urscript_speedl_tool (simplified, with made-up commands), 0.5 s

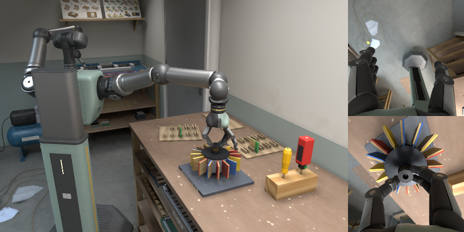R 172 521 1055, 0 100 1, 100 0 -1, 23, tips 0 -21 144, 23 17 145, 0 20 146, -23 78 145. L -724 400 2070, 0 100 1, 99 0 -12, 126, tips 0 76 145, 23 -74 147, 0 -74 147, -23 -74 147. Base. Camera 678, 0 35 94, 100 1 0

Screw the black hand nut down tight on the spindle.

right: speedl(in_tool([0.000, -0.001, 0.000, -0.01, 0.00, 0.13]), a=5)
right: rq_move(235)
right: set_thumb([0.000, -0.023, 0.008])
right: set_index([0.000, 0.014, 0.005])
right: set_middle([0.000, 0.026, 0.009])
right: set_ring([0.000, 0.000, 0.000])
left: speedl(in_tool([0.000, 0.000, 0.000, 0.00, 0.00, 0.00]), a=5)
left: rq_move(0)
left: set_thumb([0.000, 0.000, 0.000])
left: set_index([0.000, 0.000, 0.000])
left: set_middle([0.000, 0.000, 0.000])
left: set_ring([0.000, 0.000, 0.000])
set_base([0.000, 0.000, 0.000])
